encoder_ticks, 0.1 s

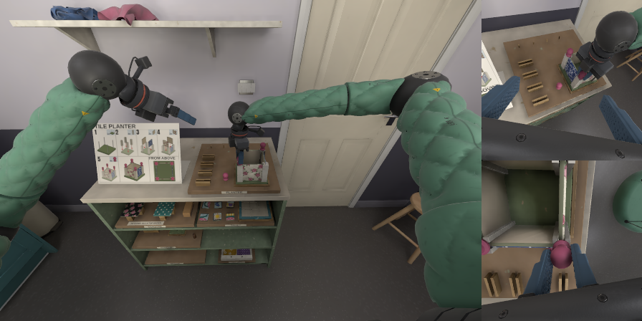R joints 103 40 -109 109 -84 77 153, 739 -128 170, 0 0 -100, -100 -7 0, 26. L joints 64 39 -38 130 -112 88 30, 676 77 411, 53 -53 -66, -69 -72 2, 110. Torso joints 701. Base. Camera 150 -16 623, 78 -15 -61, -19 -98 0
3224,2502,813,3286,1096,2926,3785,26,2773,2487,1621,3526,769,3054,2393,110,701,0,0,2048

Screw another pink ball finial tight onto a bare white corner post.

3224,2502,813,3286,1096,2927,3785,41,2773,2487,1621,3526,769,3053,2392,110,701,0,0,2048
